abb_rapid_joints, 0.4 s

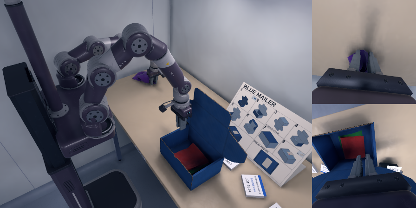R joints 17 20 21 108 -8 30 -10, 400 -306 186, -1 -7 -100, 0 100 -7, 13. L joints 3 73 14 46 -16 47 97, 593 266 18, -1 20 -98, -100 0 1, 24. Torso joints 808. Base. Camera -65 -870 951, 38 65 -66, 85 -53 -3
T_ROB_R: MoveAbsJ [16.7,20.4,21.0,108.2,-8.0,29.7,-9.7], vmax, fine, tool0;
T_ROB_R: g_MoveTo 13.2;
T_ROB_L: MoveAbsJ [3.5,73.3,14.2,45.8,-16.0,47.4,97.4], vmax, fine, tool0;
T_ROB_L: g_MoveTo 24.3;
Set_torso [807.9];
Set_base [0.0,0.0,0.0];

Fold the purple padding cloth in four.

T_ROB_L: MoveAbsJ [3.5,73.5,14.1,45.6,-16.1,47.6,97.5], vmax, fine, tool0;
T_ROB_L: g_MoveTo 14.3;
